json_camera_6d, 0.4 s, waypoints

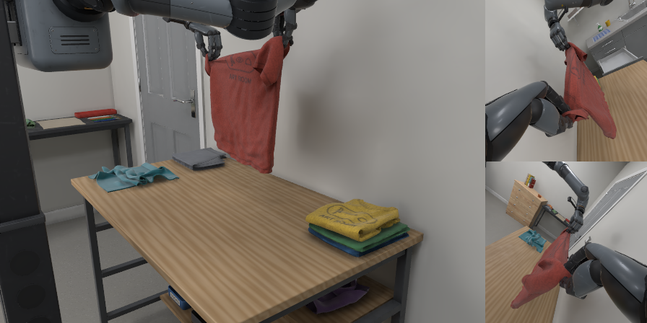R 114 -332 1146, -7 91 41, -52 -38 76, 0, tips 18 42 122, 25 59 124, 6 57 124, -13 51 121. L -115 -366 1451, 16 97 19, -83 3 55, 0, tips 15 -39 123, 24 -52 125, 6 -51 126, -13 -48 121. Base. Camera 1335, -2 -96 -29
{"right": {"position": [0.114, -0.332, 1.146], "rotation": [-0.853, 0.163, -0.496, -0.518, -0.383, 0.765], "gripper": 0.000, "thumb": [0.018, 0.042, 0.122], "index": [0.025, 0.059, 0.124], "middle": [0.006, 0.057, 0.124], "ring": [-0.013, 0.051, 0.121]}, "left": {"position": [-0.115, -0.366, 1.451], "rotation": [-0.531, 0.245, -0.811, -0.832, 0.031, 0.554], "gripper": 0.000, "thumb": [0.015, -0.039, 0.123], "index": [0.024, -0.052, 0.125], "middle": [0.006, -0.051, 0.126], "ring": [-0.013, -0.048, 0.121]}, "base": [0.000, 0.000, 0.000]}

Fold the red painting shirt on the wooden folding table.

{"right": {"position": [0.120, -0.334, 1.152], "rotation": [-0.852, 0.163, -0.497, -0.519, -0.383, 0.764], "gripper": 0.000, "thumb": [0.023, 0.076, 0.102], "index": [0.023, 0.036, 0.114], "middle": [0.006, 0.044, 0.118], "ring": [-0.013, 0.053, 0.121]}, "left": {"position": [-0.109, -0.367, 1.456], "rotation": [-0.530, 0.246, -0.811, -0.835, 0.016, 0.550], "gripper": 0.000, "thumb": [0.023, -0.079, 0.101], "index": [0.022, -0.028, 0.112], "middle": [0.006, -0.036, 0.117], "ring": [-0.013, -0.048, 0.121]}, "base": [0.000, 0.000, -0.001]}
